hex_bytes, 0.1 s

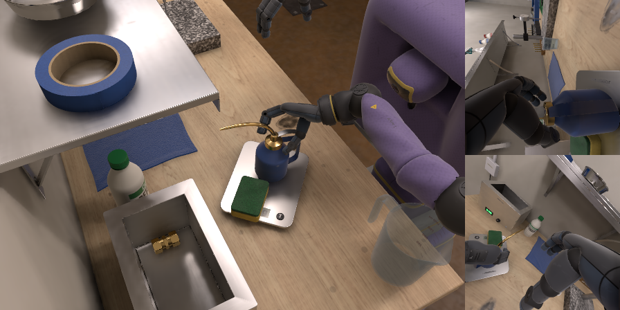R 103 485 727, 0 100 0, -90 0 -43, 83, tips 17 -11 104, 26 92 107, 7 92 107. L 89 693 596, -60 66 -46, 72 19 -67, 55, tips 17 -5 105, 26 -75 107, 7 -75 107. Camera 824, -1 78 62, 100 1 0

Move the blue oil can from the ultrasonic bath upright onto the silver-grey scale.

8008008008008008000008008008008008008008008008007A77EE7A580080080057B800800800800800800800800800
